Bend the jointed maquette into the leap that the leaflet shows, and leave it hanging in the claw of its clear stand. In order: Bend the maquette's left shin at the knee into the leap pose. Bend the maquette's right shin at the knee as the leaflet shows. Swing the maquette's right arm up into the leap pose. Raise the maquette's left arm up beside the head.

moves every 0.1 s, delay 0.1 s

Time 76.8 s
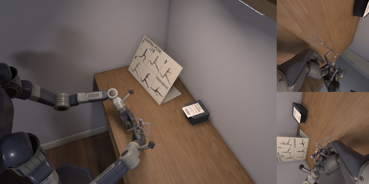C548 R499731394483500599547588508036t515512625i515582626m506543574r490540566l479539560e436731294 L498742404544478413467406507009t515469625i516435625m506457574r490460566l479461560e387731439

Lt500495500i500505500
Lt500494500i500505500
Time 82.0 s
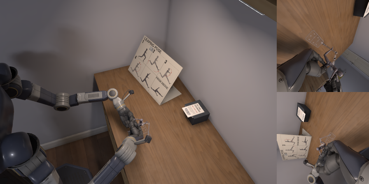C548 R497720395484501599548587507036t515512625i515582626m506543574r490540566l479539560e440727292 L498741403545478413468406507000t517462624i517442625m506455563r490458556l478459551e387731439

R504498502
hold
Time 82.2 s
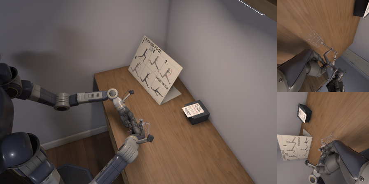C548 R499719396484501599548588507036t515512625i515582626m506543574r490540566l479539560e442726293 L498741403545479413468406507000t517462624i517442625m506455563r490458556l478459551e387731439

hold
hold
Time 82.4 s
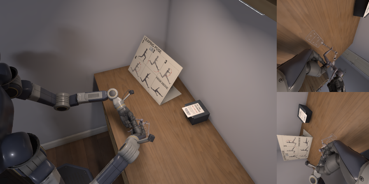C548 R499719396484501599548587507036t515512625i515582626m506543574r490540566l479539560e442726293 L498741403545479413468406507000t517462625i517442625m506455563r490458556l478459551e387731439

hold
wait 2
R497500500
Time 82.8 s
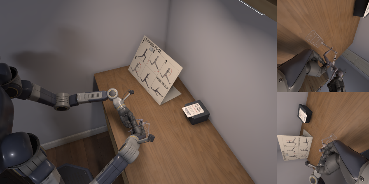C548 R499719396484501599548587507036t515512625i515582626m506543574r490540566l479539560e442726293 L498741403545479413468406507000t517462625i517442625m506455563r490458556l478459551e387731439

hold
hold
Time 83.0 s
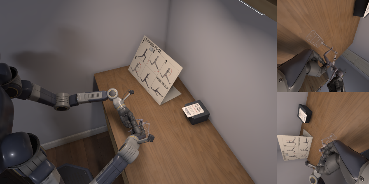C548 R499719396484501599548587507036t515512625i515582626m506543574r490540566l479539560e442726293 L498741403545479413468406507000t517462624i517442625m506455563r490458556l478459551e387731439

hold
R497500498 Lt501492498i500507498
R495501494 Lt500499500i500501500
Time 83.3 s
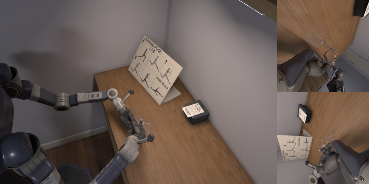C548 R499719396484501599548587507036t515512625i515582626m506543574r490540566l479539560e442726293 L498741403545479413468406507000t517462624i517442625m506455563r490458556l478459551e387731439

R496500488 Lt500501500i500498500
R498497482 L498500500t500502500i500497500
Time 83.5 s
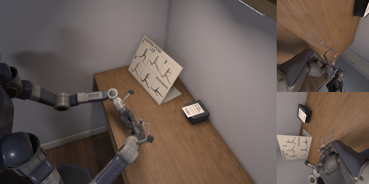C548 R498719394484501599548587507036t515512625i515582626m506543574r490540566l479539560e441727292 L498741403545479413468406507000t516463625i516441625m506455563r490458556l478459551e387731439

R500494478 L498501501t500503500i500497500
R501493476 L497501503t500510499i500493500m500500502r500501502l500501502
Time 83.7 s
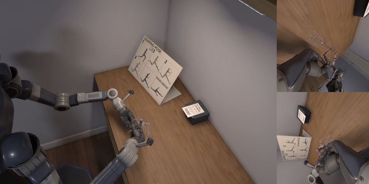C548 R498719391484501599548587507036t515512625i515582626m506543574r490540566l479539560e439727291 L498741403544479413468406507002t516464625i517440625m506455563r490458556l478459551e387731439

R503492474e497494488 L491497509t499515499i499487500m500503504r500501504l500501504
R504491473 L484493516i499490500m500501509r500501503l500501503
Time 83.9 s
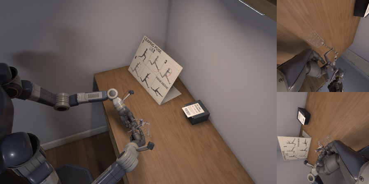C548 R499718385484501599548587507036t515512625i515582626m506543574r490540566l479539560e437727289 L497742404544479413468406507006t516467625i517437626m506455563r490458557l478459552e387732439

R503491474 L479490521t499507500m500501507r500501506l501501505
R503492477 L476488524m500499506
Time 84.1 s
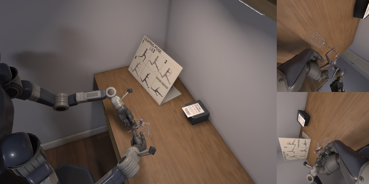C548 R500716379484501599548587507036t515512625i515582626m506543574r490540566l479539560e436726286 L494741407545479413468406507020t516477624i516428626m506458567r490459560l478460555e384733440

R503493481 L474488525r500501505l501501504
R503494484 L474488525m500499502r500500502e484504509
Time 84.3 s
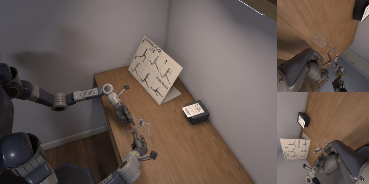C548 R501714374484501599548587507036t515512625i515582626m506543574r490540566l479539560e435725284 L489738412545479413468406507023t515480624i516427626m506457572r490460563l479461558e381735441

R500496491 L477488521r500500501
L482490517
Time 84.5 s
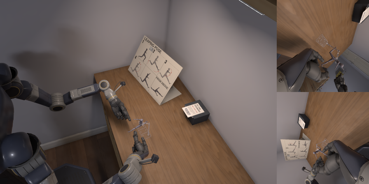C548 R502713370484501599548587507036t515512625i515582626m506543574r490540566l479539560e435724283 L482735419545479413468406506023t515480624i516427626m506456574r490460566l479461559e375736443

L490494510
L496498504
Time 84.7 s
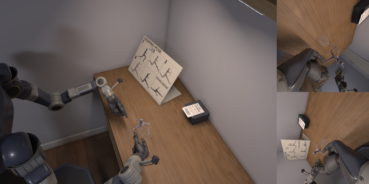C548 R502713369484501599548587507036t515512625i515582626m506543574r490540566l479539560e435724283 L479733422545479413468406506023t515480624i516427626m506456574r490460566l479461560e374737444

hold
hold
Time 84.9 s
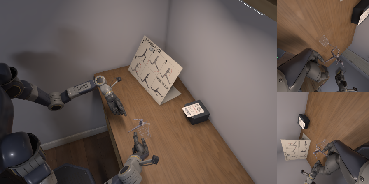C548 R502713369484501599548587507036t515512625i515582626m506543574r490540566l479539560e435724283 L479733422545479413468406507023t515480624i516427626m506456574r490460566l479461560e374737444

hold
hold
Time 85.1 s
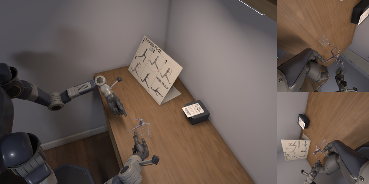C548 R502713369484501599548587507036t515512625i515582626m506543574r490540566l479539560e435724283 L479733422545479413468406507023t515480624i516427626m506456574r490460566l479461560e374737444

hold
hold
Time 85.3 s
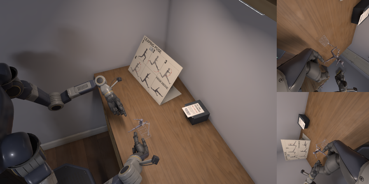C548 R502713369484501599548587507036t515512625i515582626m506543574r490540566l479539560e435724283 L479733422545479413468406507023t515480624i516427626m506456574r490460566l479461560e374737444

hold
hold
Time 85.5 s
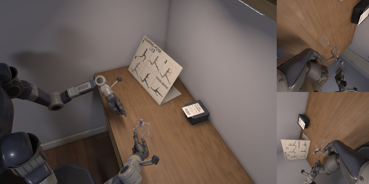C548 R502713369484501599548587507036t515512625i515582626m506543574r490540566l479539560e435724283 L479733422545479413468406507023t515480624i516427626m506456574r490460566l479461560e374737444

done
